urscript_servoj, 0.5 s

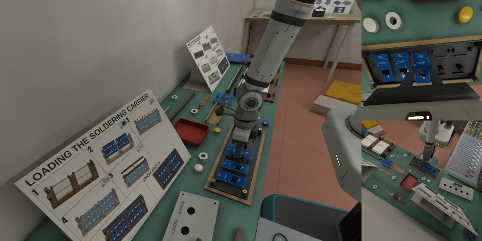R joints -13 35 130 0 15 19, 445 88 842, 0 0 -100, -11 -99 0, 38. Torso joints 539. Base. Camera 451 613 1370, 30 -73 -61, -94 -33 -6
servoj([-0.2250, 0.6168, 2.2642, 0.0052, 0.2577, 0.3329])
rq_move(167)
set_torso([0.539])
set_base([0.000, 0.000, 0.0000])

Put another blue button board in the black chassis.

servoj([-0.2239, 0.6405, 2.2578, 0.0053, 0.2404, 0.3317])
rq_move(181)
